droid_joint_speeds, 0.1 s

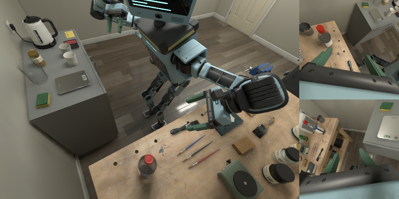R joints 127 31 -44 125 -81 99 72, 365 -63 365, 41 49 -77, 51 -82 -26, 62. L joints 95 108 -33 94 -50 97 -32, 326 544 344, 47 -43 -77, -61 -79 8, 100. Torso joints 412. Camera 601 672 755, -35 -49 -80, -86 50 7

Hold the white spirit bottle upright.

[0.42, -0.10, -0.48, -0.34, 0.20, 0.02, 0.44, 0.43, 0.33, 0.09, -1.02, -0.16, 0.19, -0.91, -0.70, 0.09, -0.014]
